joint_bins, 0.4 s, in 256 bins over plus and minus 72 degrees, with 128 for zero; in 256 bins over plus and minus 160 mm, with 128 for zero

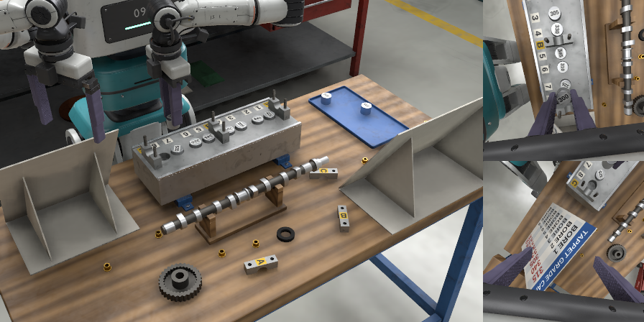R joints 125 60 -97 114 -65 104 -65, 371 -274 294, 0 0 -100, 87 50 0, 128. L joints 98 9 -82 107 101 -98 10, 325 -26 203, -1 1 -100, 100 1 -1, 30. Torso joints 374. Base. Camera 1396 -513 995, -66 42 -62, 54 84 0

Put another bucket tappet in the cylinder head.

128 128 128 128 128 128 128 255 120 119 117 121 116 137 128 1 127 128 128 128
